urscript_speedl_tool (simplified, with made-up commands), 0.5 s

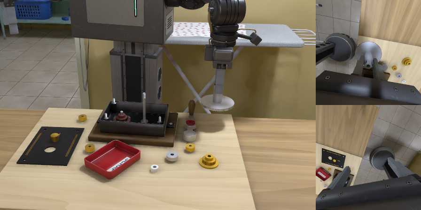R -415 252 1002, 0 100 -1, -48 1 87, 110. L 169 390 890, -1 100 0, -12 0 -99, 25. Base. Camera 1390, 0 45 89, 100 -1 0

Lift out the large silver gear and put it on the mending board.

right: speedl(in_tool([0.000, 0.000, 0.000, 0.00, 0.00, 0.00]), a=5)
right: rq_move(0)
left: speedl(in_tool([0.007, -0.003, 0.107, 0.00, 0.00, 0.00]), a=5)
left: rq_move(255)
set_base([0.000, 0.000, 0.000])
